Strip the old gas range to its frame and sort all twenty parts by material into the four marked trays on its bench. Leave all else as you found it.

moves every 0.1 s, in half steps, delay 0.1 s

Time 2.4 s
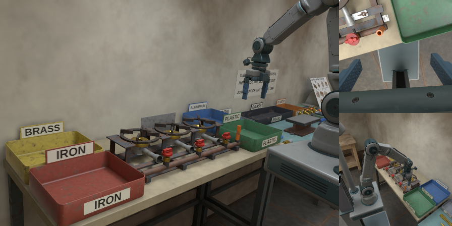C515 R600562570500600500586500552110e637453508

hold
B500500502
B500500508
B500500517
B500500528
R499500499 B500500536
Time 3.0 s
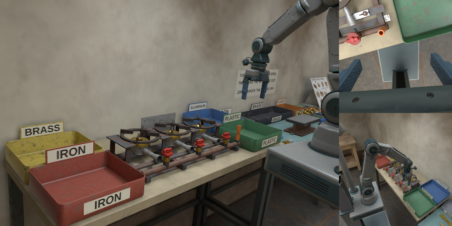C515 R599562569500600500585500553110e637453507

B500500544
B500500551
B500500558
B500500565
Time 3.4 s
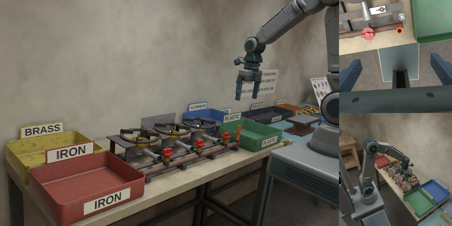C515 R588562562500600500578500563110e633453505

R499500498 B500500571
B500500576
B500500580
B500500584
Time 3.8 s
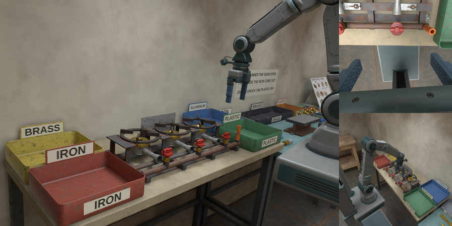C515 R572562546500600500564500577110e627453499

B500500588
B500500590
B500500590
B500500590
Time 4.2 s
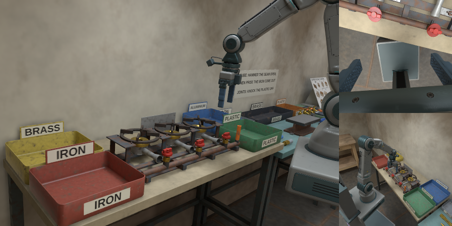C515 R557562523500600500544500590110e622453491

B500500589
B500500588
B500500585
B500500582
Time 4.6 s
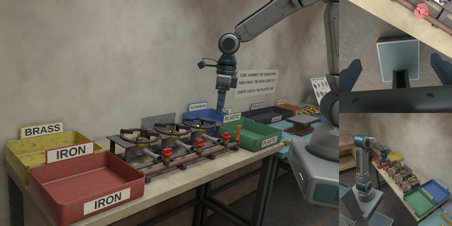C515 R548562497500600500521500598110e619453481

B500500577
B500500572
B500500565
B500500559
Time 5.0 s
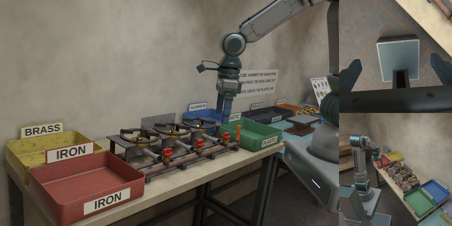C515 R546562472500600500499500600110e619453472

B500500552
R499500502 B500500544
B500500536
B500500527
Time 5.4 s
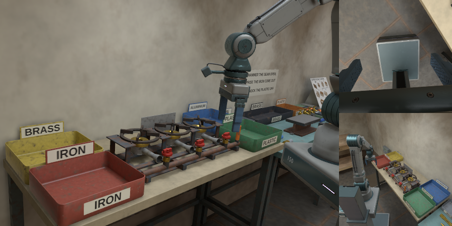C515 R548562455500600500484500599110e619453466

B500500518
R499500502 B500500509
B504500502
B514500499
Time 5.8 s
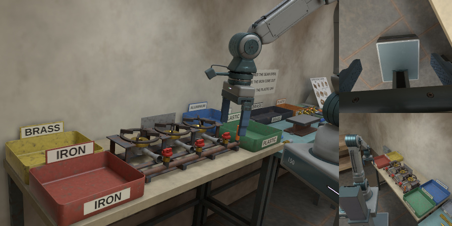C515 R549562449500600500478500598110e620453464

B529500497
B544500495
B555500494
B562499493
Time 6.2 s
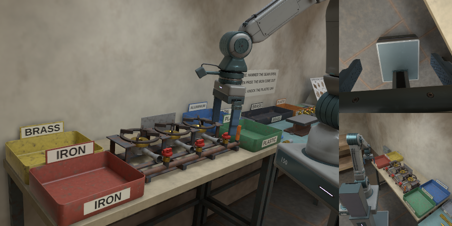C515 R539561447500600500478500598110e610453462

B565499494
B565500494
B560500497
B551500496
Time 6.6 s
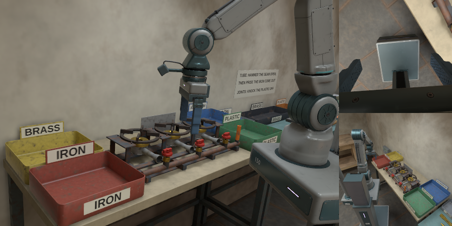C515 R513562444500600500480500598110e585453458

B539500496
B525500497
R504498501
B501500492
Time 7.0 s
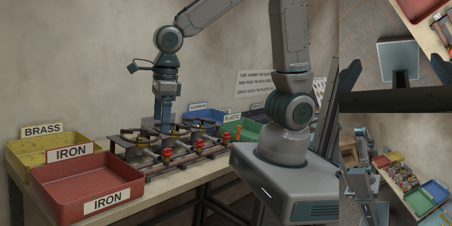C515 R496562442501600500481500598110e567453455

B498500482
B500500467
B500500454
R499500502 B501500442
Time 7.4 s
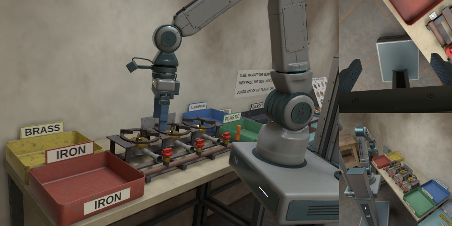C515 R495562447500600500485500599110e567453456

B500500434
B500500427
R500500502 B500500421
B500500417
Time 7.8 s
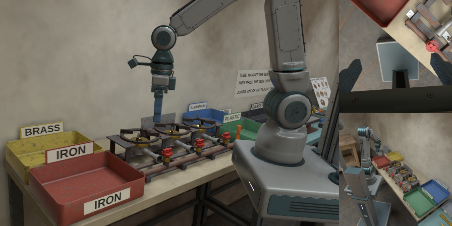C515 R494562467500600500503500600110e567453464

R500500502 B500500416
B500500418
B500500422
B500500428
